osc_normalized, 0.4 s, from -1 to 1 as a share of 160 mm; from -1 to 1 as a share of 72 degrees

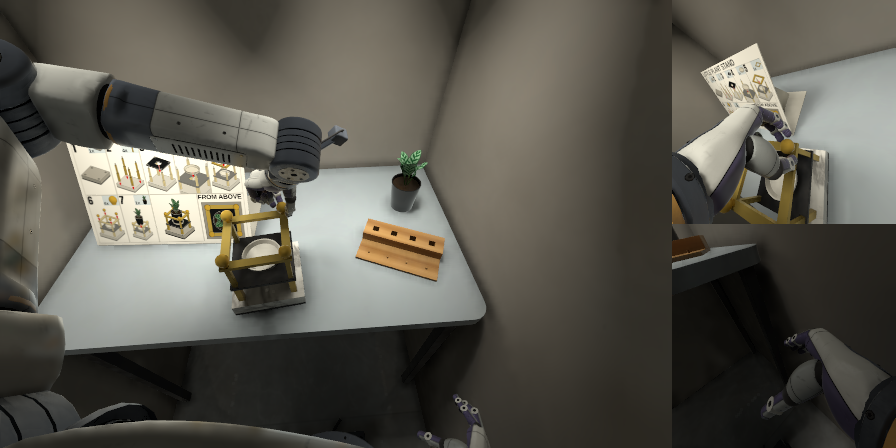R 259 -201 672, 50 50 -70, 70 -71 0, 96, tips 15 -12 123, 21 106 124, 4 106 125, -13 107 122, -28 104 102. L 520 209 1011, 1 0 -100, -58 -82 0, 29, tips 15 -25 124, 24 -69 125, 6 -70 125, -10 -40 66, -22 -39 59. Base. Camera 127 14 1429, 65 13 -75, 19 -98 0

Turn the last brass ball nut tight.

[0.000, 0.000, 0.000, 0.000, 0.000, 0.000, -1.00, 0.000, 0.000, 0.000, 0.000, 0.000, 0.000, 0.000, 0.000, 0.000, 0.000, 0.000, 0.000, 0.000, 0.000, 0.000, -0.004, -0.003, -0.003, 0.002, 0.001, 0.094, 0.39, 0.000, 0.000, 0.000, 0.000, 0.000, 0.000, 0.000, 0.000, 0.000, 0.000, 0.000, 0.000, 0.000, 0.000, 0.000, 0.000, 0.000, 0.000]
